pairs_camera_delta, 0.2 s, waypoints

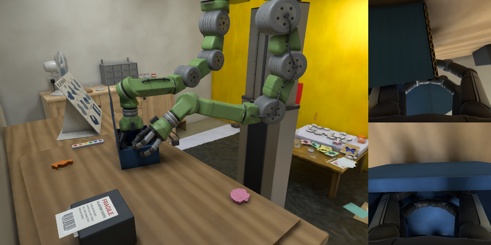R -210 111 982, 0 94 33, 95 -11 31, 0, tips 18 -6 126, 18 6 126, -18 7 126, -18 -6 126. L -166 100 818, -73 67 -14, 33 16 -93, 7, tips 18 9 130, 18 -13 129, -18 -4 129, -18 6 129. Base. Camera 442, -2 -94 -34

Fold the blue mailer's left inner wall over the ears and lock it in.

R: position x=+3 y=+12 z=+7 rotation rx=+0.7 ry=+0.3 rz=-0.8 thumb thumb_x=+0 thumb_y=-1 thumb_z=+2 index index_x=+0 index_y=+0 index_z=+2 middle middle_x=+0 middle_y=-1 middle_z=+2 ring ring_x=+0 ring_y=+1 ring_z=+1 | L: position x=+3 y=+16 z=+5 rotation rx=+1.6 ry=+1.0 rz=-4.2 grip=-7 thumb thumb_x=+0 thumb_y=-3 thumb_z=-2 index index_x=+0 index_y=+3 index_z=-2 middle middle_x=+0 middle_y=+7 middle_z=-3 ring ring_x=+0 ring_y=-8 ring_z=-3 | base forward=+0 left=+0 turn_left=+0.0
